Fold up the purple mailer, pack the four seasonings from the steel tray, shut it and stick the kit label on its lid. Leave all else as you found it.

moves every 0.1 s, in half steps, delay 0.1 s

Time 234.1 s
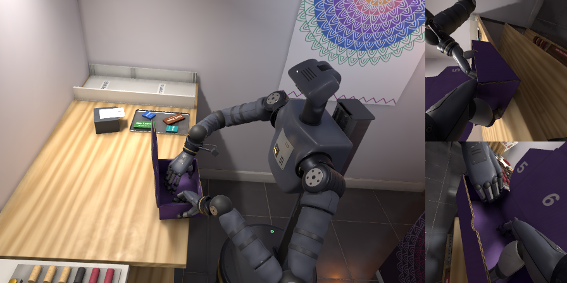C538 R488741486498600499441498419096t515491623i522606624m504606625r487607622l472603603e524722578 L489738445433573489516500401005t515462623i520443624m504442625r488442621l472442609e574721370

R499522503t501503502i499498501m500496502r500499500l500499501
R499492503t500516502i499487501m500490500r500491500l500492504
R497456503t500516501i500489501m500488500r500488500l500491505
R496418500t500511500i500489500m500489500r500489500l500492504
R496404500502498499500t500508500i500489500m500488500r500489500l500490503
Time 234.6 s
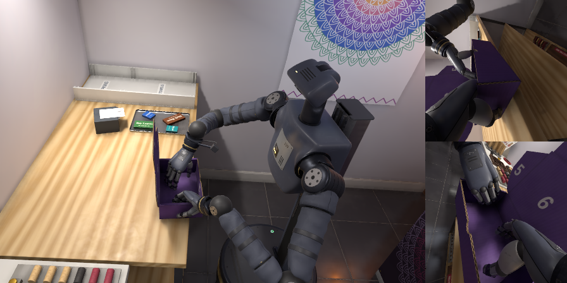C538 R488734486500600500440501420074t515506625i521594626m504596625r487597622l472595607e522720577 L489738445432573490515500401004t515462623i520443624m504442625r488441621l472442609e574721370

R492420506499488503500t500511500i500488500m500488500r500489500l500488502
R488444517498476505500t500511500i500489500m500488500r500489500l500488501
R487468524496468506500t500509500i500489500m500488500r500488500l500489500
R487486524494466507500t500508500i500488500m500488500r500488500l500490500
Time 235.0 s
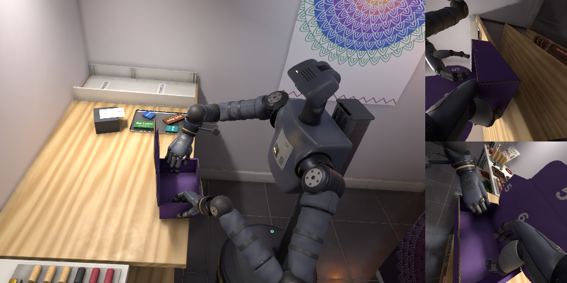C538 R486718488497600499451498413048t515518625i521580626m504581626r487583622l472580610e516712576 L489738445432573490515500401004t515462623i520443624m504442625r488441621l472442609e575721370

R485498525495466509500t500509500i500487500m500487500r500488500l500490500
R486500526495466509500t500511500i500487500m500487500r500487500l500489500
R487502528494466507500t500512500i500488500m500487500r500487500l500488500
R487502528494466507500t500505499i500493499m500494499r500492500l500494500
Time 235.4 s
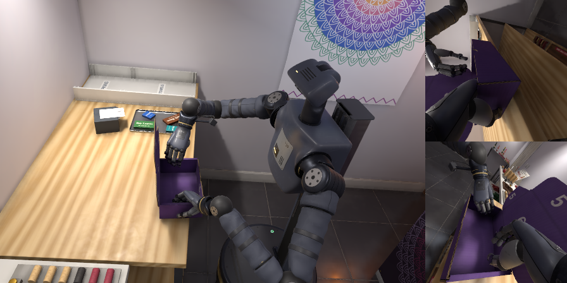C538 R484717494491599494476492403020t515529625i521563626m504565626r487566622l472566610e519711582 L489738445432572490515500401004t515462623i520443624m504442625r488441621l472442609e575721370

R487502528497466508500t500505499i500496499m500495499r500494499l500496499
R487504530497468508500t501513496i500493498m500496499
R487514530495468509500t500502500i500499500m500498500r500498500
R489530529493468510500t500505498i500497499m500498499
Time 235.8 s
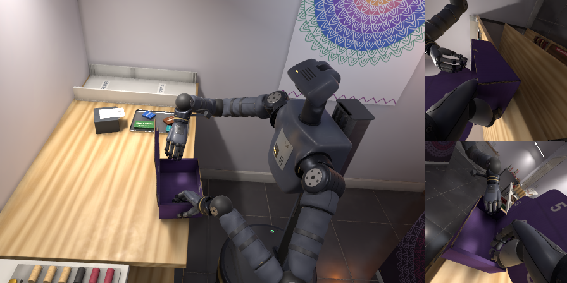C538 R482717501487598487504487401000t516541623i521555624m504557625r487558621l472560609e523711588 L489738445432572490515500401004t515462623i520443624m504442625r488441621l472442609e575721370

R490558518494478507500t501512495i499493497m500496498
R494578507496492506500t499497501i500502501m500501501
R498584501497498503500t500491504
R497582503t502481507
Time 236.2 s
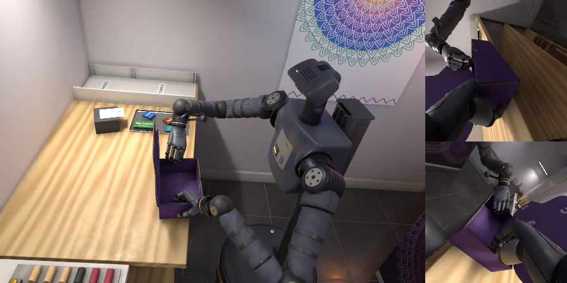C538 R481726502482596480515483403000t513553617i521559626m504559625r487558622l472560609e527715590 L489738445432573490515500401005t515462623i520443624m504442625r488441621l472442609e574721370

R495574504507502497500t503475509
R496572500512500497500t505469510
R494570501t507463511m500495498
R488508499499500498500t508460511 L488506499499500498500
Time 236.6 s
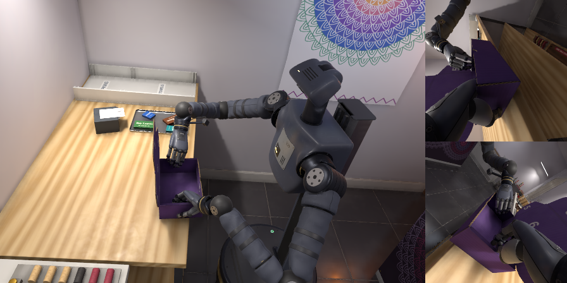C538 R482727502479596482516485402000t510555617i521558626m504561627r487558622l472560609e528716590 L489738445432573489515500401005t515462623i520443624m504442625r488441621l472441609e574721371

Rt510457511
Rt512460507
Rt508465504
Rt508466503
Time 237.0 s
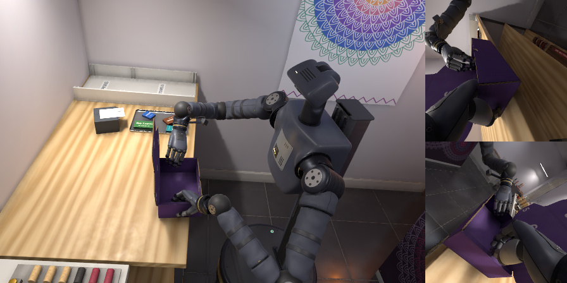C538 R481726500479596481516484403002t516541624i521557626m504557625r487558622l472560609e527716589 L488738446433574489515500401005t515460623i520441625m504440626r487440622l472440609e573722371

R494518516t508463502i500503500m500503500r500503500l500503500 L493508494t503487495i500511496m500508496r500504499l501503499
R494500516t507455499i500511500m500511500r500509500l500510501 L495508494
R494478516t507449496i500518500m500519500r500519500l500516501
R494458516502502499500t505445493i500524500m500522500r500524500l500523500 Lt502486495i500510497m500507498r501503499l500502500
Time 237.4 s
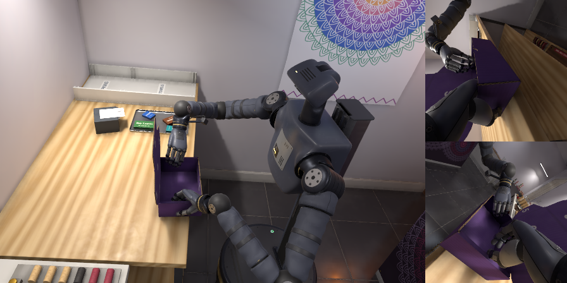C538 R481724500480596481516484403017t522533624i521564626m504565625r487565622l472567610e527715589 L488738447433574490515500401005t515460623i521441625m504440625r487439622l472440609e572722372

R495450513502504499500t503444491i500526500m500523500r501520501l500524498 L493508485
R499462516501514497500t502446491m500518500r500518499l501517497 L480508481
R501482522501526497500t501450491r500511499 L465510476498498501500t502490496i499513496r500505498
R502494528503532497500t499452490l500503499 L452510476498498501500t501492497i499514496r500505498l501505499
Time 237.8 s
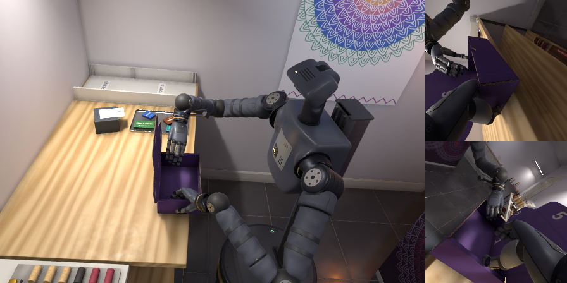C538 R481716500480596480509481402059t525519626i521593626m504592626r488592622l472594607e524713588 L486737448433573492513501401005t515456622i521436626m504435627r487435623l472437610e571722372

R503494530505532496500t500453490 L442510474498498501500t501493497i499513496m501511496
R504494527504532494500t500454490 L436510470497496499500r501505498
R504494527504532494500t498454490 L437510467497494499500t502494497l501506498
R505494526506532493500t497453490 L440510466497494499500t502492497i500514496r501506498
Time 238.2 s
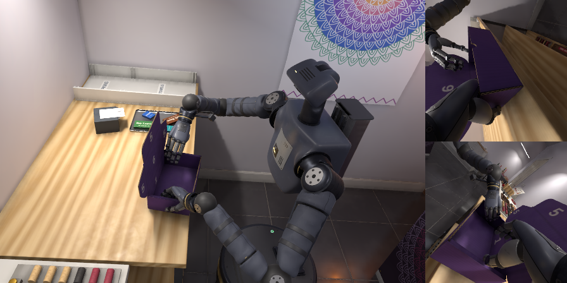C538 R481716502479596482483478404057t521522627i521594626m504594625r487595621l472596607e529713593 L475737450432573496508501400007t515456621i521435626m504433628r488431623l473432611e563721376

R508494527506532493500 L447512465t502491496m500514495r500506498l500507498
R510494526506534493500t500451491 L461514463i499516495r500506498l500506499
R512492525506532493500 L474514462m500516495r500506498l499506499
R510492522506520495500 Lr500505498l499505499
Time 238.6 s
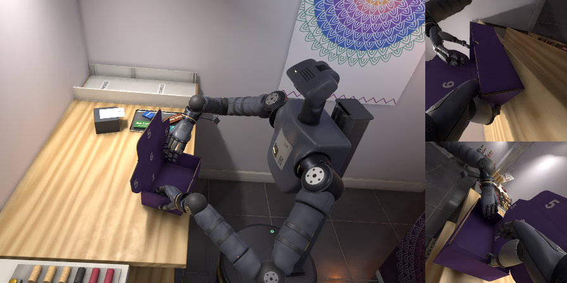C538 R482716504479597485460478411052t519527626i521594626m504594625r487595621l472596607e531713596 L471736450431573500504503400008t515454620i521433627m504429628r488427622l474428610e561720377

R507492519t500449492 Lr500505499l499504499
Rt498466493
Rt496509502 Lt503486494i500510497m500507498r500502500l499501500
Rt496518505
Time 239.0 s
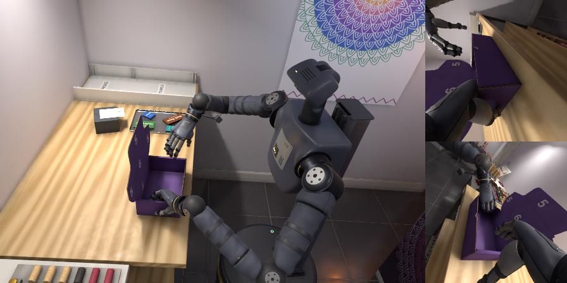C538 R483715507479597489457481412095t518484621i521594626m504594625r487595621l472596607e531712597 L468738445432573493511500401005t514458622i521439626m504437627r488432621l473432609e561720377

Rt497515504
R497502497t499508501
Lt502486494r500502500l500501500
hold
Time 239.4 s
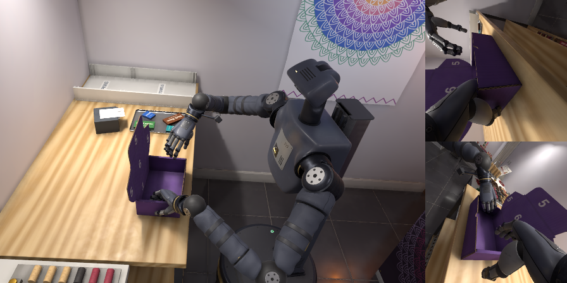C538 R483715507480597489457481412080t515499624i521594626m504594625r487595621l472596607e531712596 L468738445432573492511500401005t515458622i521439626m504437627r488434621l472433609e561720377

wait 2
L499500498500500500500
hold
L498502501
L498502501
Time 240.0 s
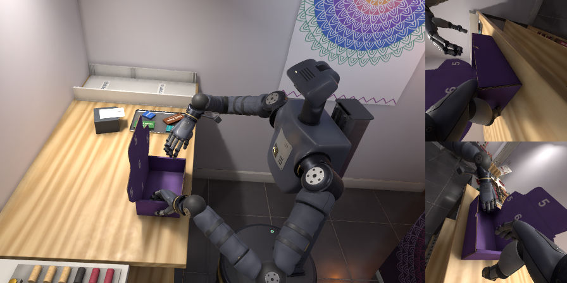C538 R483715506480597489457481412079t515499624i521594626m504594625r487595621l472596607e531712596 L468737445432573492511500401005t514458622i521439626m504437627r488435621l472434609e561720377

L500500500
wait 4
Lt501493497i500505499m500503499
Lt499500500i500500501m500501500r500500501
Lt500501500i500499500m500499500r500498500l500498500
Lt500502500i500497499m500497500r500497500l500497500
Lt500503500i500496499m500496499r500496499l500495500
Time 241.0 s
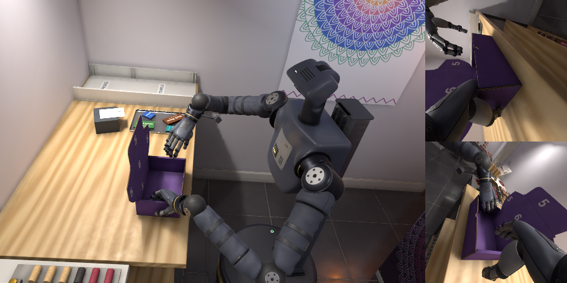C538 R483715506480597489457481412079t515499624i521594626m504594625r487595621l472596607e531712596 L468737445432573492511500401009t514460622i521437626m504435627r488433622l472433609e561720377

Lt500510501i500493500m500493499r500492500l500492500
Lt500519502i500487500m500488499r500488500l501489500
Lt501518502m500491499l500491500
Lt501512501i500494499r500497500l500496500
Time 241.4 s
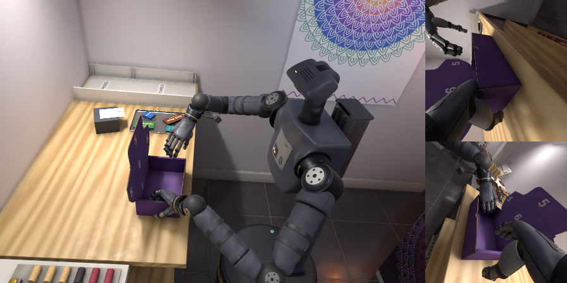C538 R483716506480597489457481412079t515499624i521594626m504594625r487595621l472596607e531712596 L468737445432573492512500401033t514474624i522426626m504425626r488423622l473422609e561720377

Lt501506500r500501500
Lr500502500
hold
L499478503
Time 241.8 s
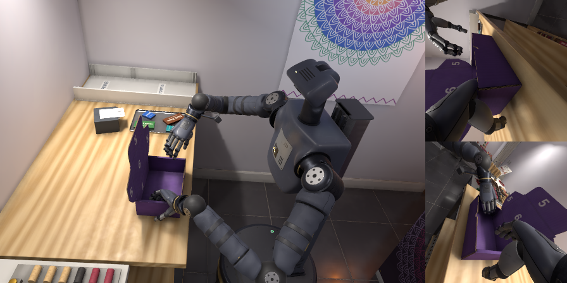C538 R483716506480597489457481412079t515499624i521594626m504594625r487595621l472596607e531712596 L468737445432573492512500401045t515482624i522423625m504423626r488422622l473420609e561720377

L499442507497500499500
R500500500 L502416504499496498500
L507410492503490497500
L518428476507482497500
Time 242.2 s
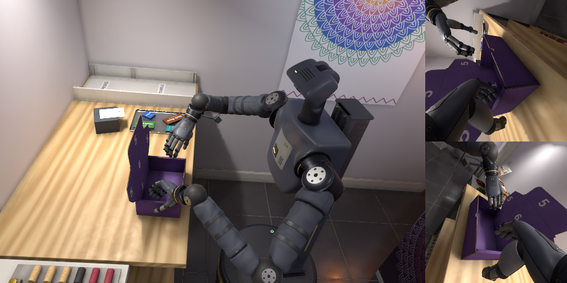C538 R483716507480597489457481412079t515499624i521594626m504594625r487595621l472596607e531712596 L469722445434574490515500401045t515483624i522423625m504423626r488422622l473420609e556714376

L526458462513476494500
L530480451516472493500
L531488448516470493500
L531492448516470491500
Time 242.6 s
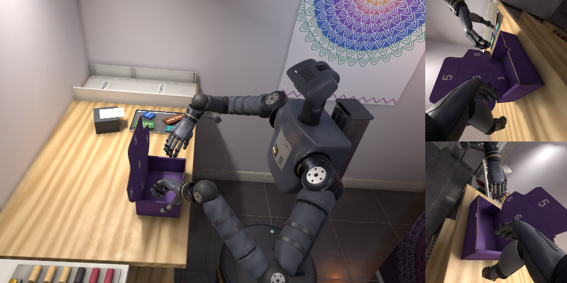C538 R483716506480597489457481412079t515499624i521594626m504594625r487595621l472596607e531712596 L475716436439578486532508406045t515483624i522423625m504423626r488422622l473420609e560712372

L531494448517470490500
L530492446517470490500
L532492446516470493500
L526494460513476494500
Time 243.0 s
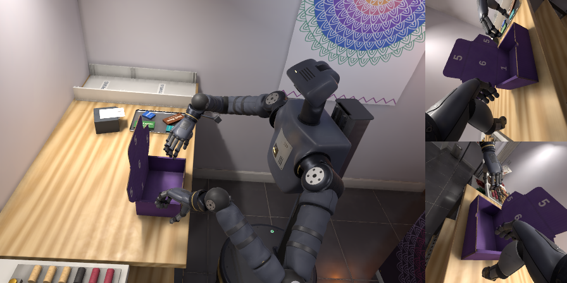C538 R483716506480597489457481412079t515499624i521594626m504594625r487595621l472596607e531712596 L482714425448584484553517417045t515483624i522423625m504423626r488422622l473420609e571711366

L511498482
hold
hold
hold
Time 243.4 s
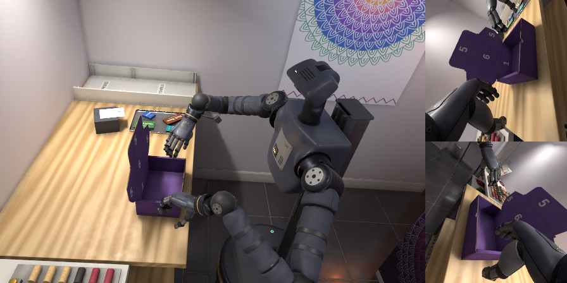C538 R483716506480597489457481412079t515499624i521594626m504594625r487595621l472596607e531712596 L484714421451586483560519422045t515483624i522423625m504423626r488422622l473420609e576710363

hold
hold
L503498501
hold
L503498501
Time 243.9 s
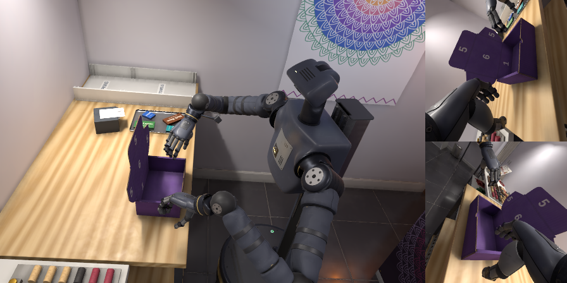C538 R483716506480597489457481412079t515499624i521594626m504594625r487595621l472596607e531712596 L485714421451585483560519422045t515483624i522423625m504423626r488422622l473420609e576710363

hold
hold
hold
B506500503
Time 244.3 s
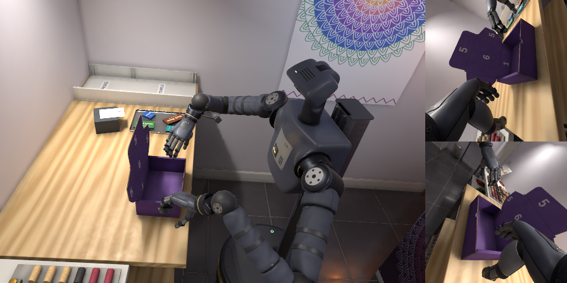C538 R483716506480597489457481412079t515499624i521594626m504594625r487595621l472596607e531712596 L485713421451585483560519422045t515483624i522423625m504423626r488422622l473420609e576710363

B519500508
B532500514
B536501516
B529500514
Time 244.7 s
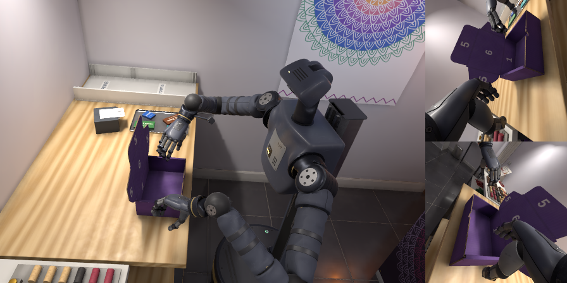C538 R473715502480597489460481411079t515499624i521594626m504594625r487595621l472596607e521712594 L478713416451585482562519424045t515483624i522423625m504423626r488422622l473420609e571710361

B514500506
L512492503
hold
hold
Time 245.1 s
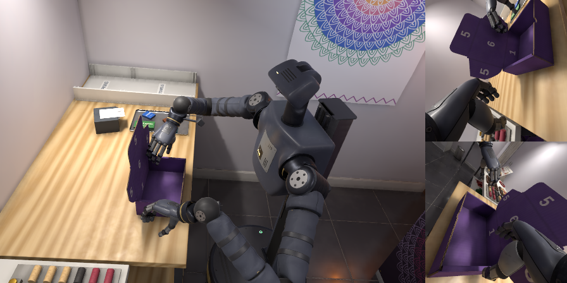C538 R468716498480597488461481410079t515499624i521594626m504594625r487595621l472596607e511712590 L473713413452585481563519425045t515483624i522423625m504423626r488422622l473420609e567710359

hold
hold
hold
hold
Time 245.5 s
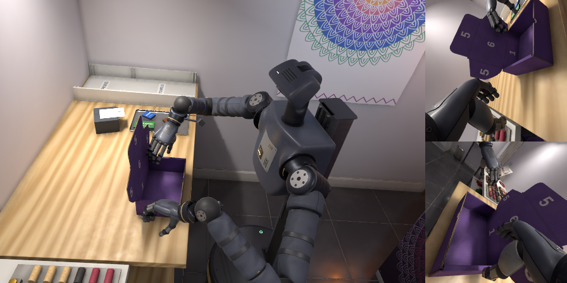C538 R467716498481597488461481410079t515499624i521594626m504594625r487595621l472596607e511712590 L473714413452586481563519425045t515483624i522423625m504423626r488422622l473420609e567710359

hold
hold
R501502530503510503500t500505500i500497500m500496500r500495500l500497501
R503500560506518508500t500506500i500496500m500495500l500496502
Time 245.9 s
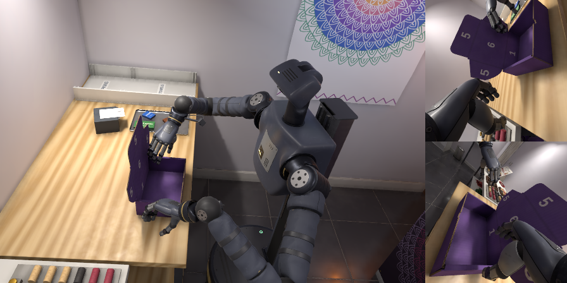C538 R467716500479597490459482411078t515501624i521593626m504593625r488594621l472595607e513711592 L473714413452586481563519425045t515483624i522423625m504423626r488422622l473420609e567710359

R507500572507522510500t500505500i500496500m500495500r500495500l500497501
R507500572507522510500t500504500i500499500m500499500r500497500l500497501
R503502569504524509500t500512500i500495500m500497500
R499502564502524508500t500503500i500499500m500499500
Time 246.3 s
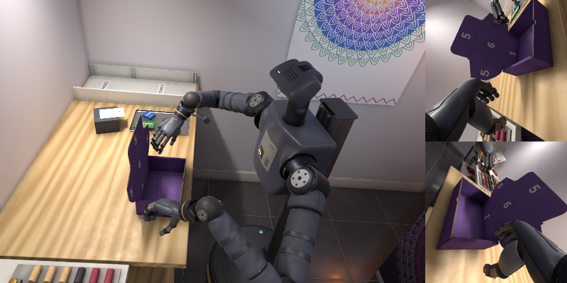C538 R468716515471596497447482417068t515506624i521590626m504589625r488589621l472591608e521707602 L473713413452585481563519425045t515483624i522423625m504423626r488422622l473420609e567710359

R493500561500528504500t500497500i500499500
R485498558498532501500
R478500548497534499500
R475500536497536499500
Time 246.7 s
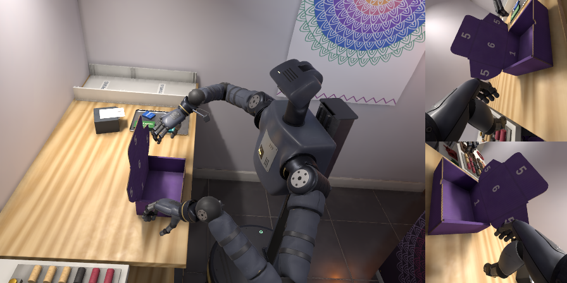C538 R466716528469595503431480431066t515507624i521588626m504588625r488588621l472590609e531701611 L473713413452585481563519425045t515483624i522423625m504423626r488422622l473420609e567710359

R475500527495536498500
R475500522492536497500
R477500522492536497500
R476500520492536497500
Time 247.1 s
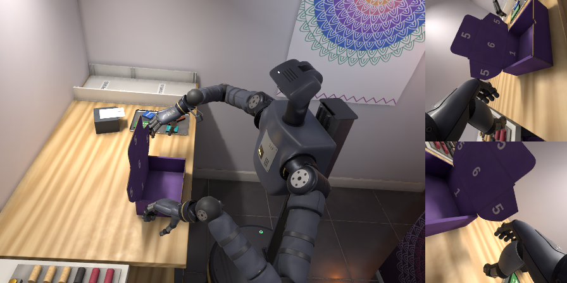C538 R460716534472596507414478454067t515506624i521588626m504588625r488588621l472590609e530702610 L473713413452585481563519425045t515483624i522423625m504423626r488422622l473420609e567710359

R476500520492536497500
R475500522491536495500
R476500524491534495500
R477502526492534497500
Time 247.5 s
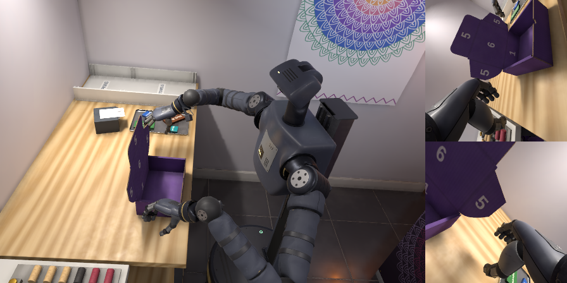C538 R455716540478597507404479483067t515506624i521588626m504588625r488588621l472590609e525707605 L473713413452585481563519425045t515483624i522423625m504423626r488422622l473420609e567710359

R478502528492536497500
R478502530492536497500
R479502532494536496500
R478502534494536496500
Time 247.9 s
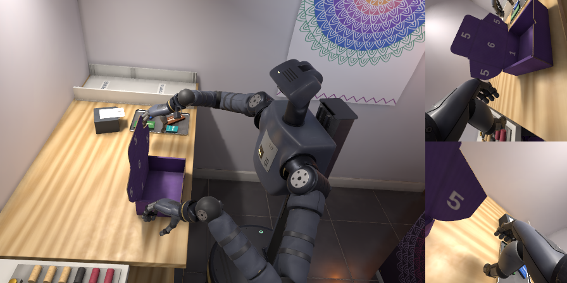C538 R450717546483598506402482512067t515506624i521588626m504588625r488588621l472590609e522709602 L473713413452585481563519425045t515483624i522423625m504423626r488422622l473420609e567710359

R478502534495534498500
R479502536495534498500
R480500538495534498500
R480500538495534498500
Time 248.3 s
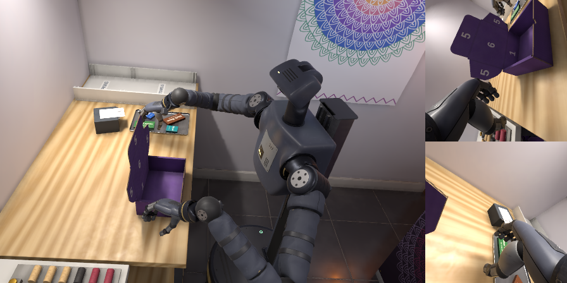C538 R445717554486599505408485537067t515506624i521588626m504588625r488588621l472590609e519710599 L473713413452585481563519425045t515483624i522423625m504423626r488422622l473420609e567710359

R480502538497534497500
R483502539497534497500
R483500539497534497500
R481500540497534497500
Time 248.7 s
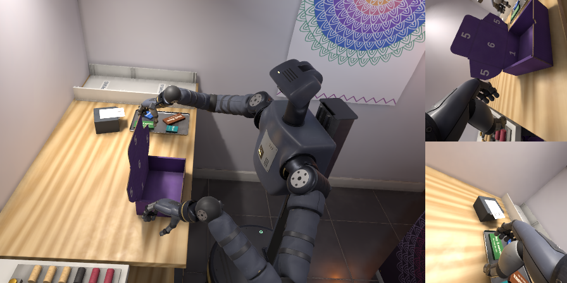C538 R442717562489599505419488558067t515506624i521588626m504588625r488588621l472590609e517711596 L473713413452585481563519425045t515483624i522423625m504423626r488422622l473420609e567710359

R481502540497534497500
R483502541497534497500
R483500541498534496500e483488492
R481502540498532496500e485474500
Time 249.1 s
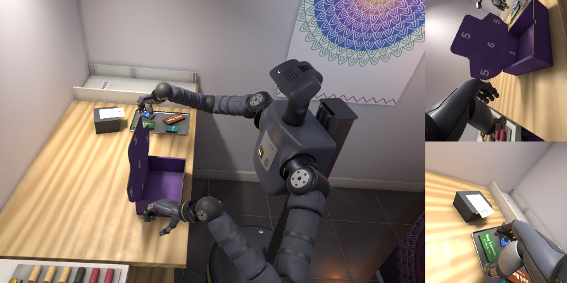C538 R438718570493600505437492577067t515506624i521588626m504588625r488588621l472590609e513710593 L473713413452585481563519425045t515483624i522423625m504423626r488422622l473420609e567710359

R483502539499532498500e487458510
R484504538497532499500e489452514
R485508535497534499500e490456511
R487512530497534497500e487456506
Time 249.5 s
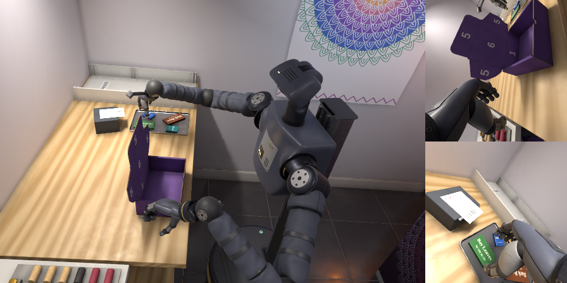C538 R434719579496600504458495590067t515506624i521588626m504588625r488588621l472590609e510702595 L473713413452585481563519425045t515483624i522423625m504423626r488422622l473420609e567710359

R491520524497532497500e488462503
R492526517497532499500e488472497
R496534511497532499500e485480491
R499538503498530496500e483482488
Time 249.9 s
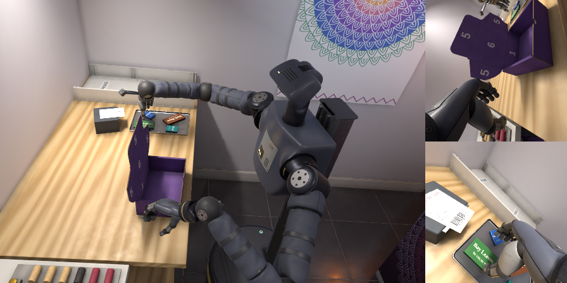C538 R432724583499600502482497598067t515506624i521588626m504588625r488588621l472590609e507694595 L473713413452585481563519425045t515483624i522423625m504423626r488422622l473420609e567710359

R500526500499520498500e490490492
hold
hold
hold
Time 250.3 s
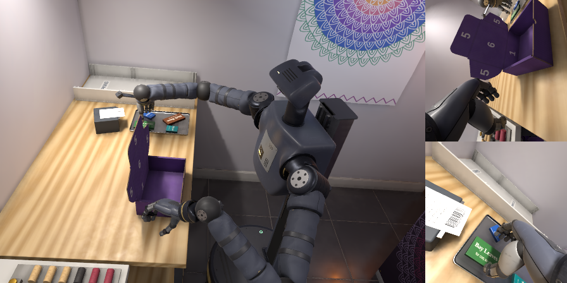C538 R432728584500600502494498600067t515506624i521588626m504588625r488588621l472590609e505692593 L473713413452585481563519425045t515483624i522423625m504423626r488422622l473420609e567710359

hold
hold
R503498501
R503498501
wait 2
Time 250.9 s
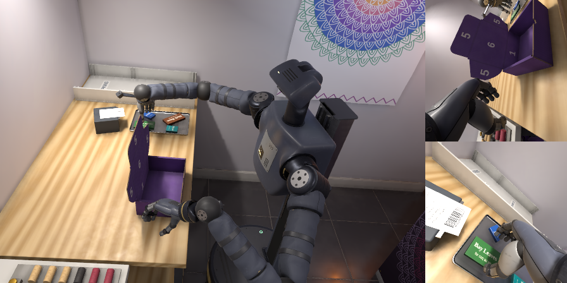C538 R433728584500600502493498600067t515506624i521588626m504588625r488588621l472590609e505692594 L473713413452585481563519425045t515483624i522423625m504423626r488422622l473420609e567710359

R499526498500508500500
R499550498500514500500
R500552500500510500500
R501540502500504500500
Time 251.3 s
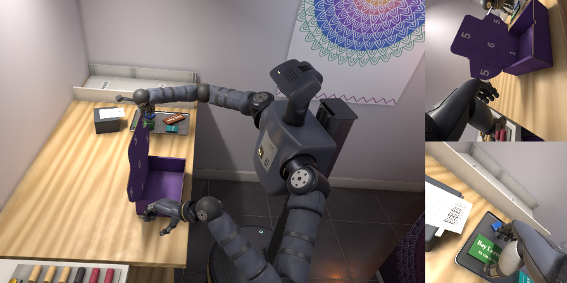C538 R432736584500600502500498600067t515506624i521588626m504588625r488588621l472590609e505695592 L473714413452585481563519425045t515483624i522423625m504423626r488422622l473420609e567710359

R502528499
R502518499
R500508500
hold
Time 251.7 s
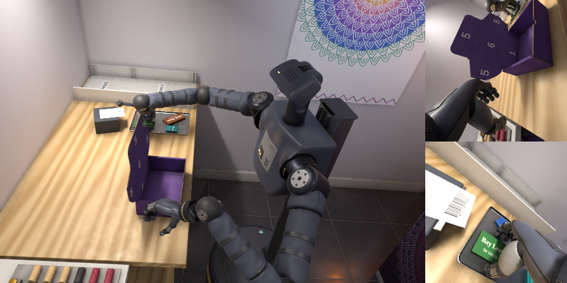C538 R433740584500600502500498600067t515506624i521588626m504588625r488588621l472590609e505697592 L473713413452585481563519425045t515483624i522423625m504423626r488422622l473420609e567710359

hold
Rt500506500i500496500m500495500r500495500l500493501
hold
Ri500496500m500495500r500495500l500495500
Rt500505500i500496500m500495500r500495500l500497500
Rt500505500i500496500m500495500r500495500l500496500
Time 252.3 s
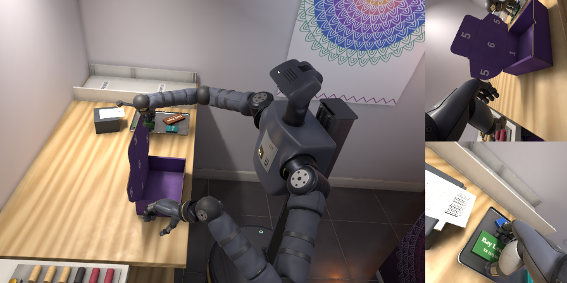C538 R432740584500600502500498600058t515510624i521584626m504583625r488583621l472583610e505697592 L473713413452585481563519425045t515483624i522423625m504423626r488422622l473420609e567710359

Ri500495500m500495500r500495500l500496500
Rt500499500i500495500m500499500r500495500l500496500
Ri500495500r500501500l500496500
Rt500503500i500499500m500499500r500501500
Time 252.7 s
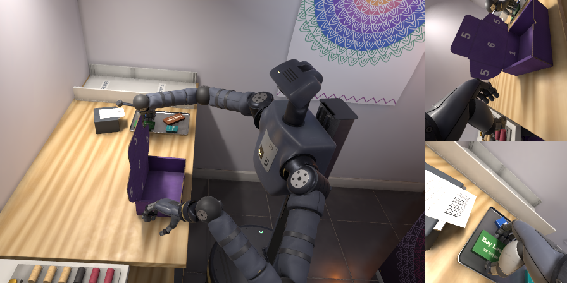C538 R432740584500600502500498600053t515510624i521577626m504579626r487579622l472576610e505697592 L473713413452585481563519425045t515483624i522423625m504423626r488422622l473420609e567710359

Rt500510499i500499499m500497499r500499500
Rt501515499i500496499m500496499
Rt501515499i500494499
R500486500i500493499m500495499l500498500
R500460500i500492499r500498500
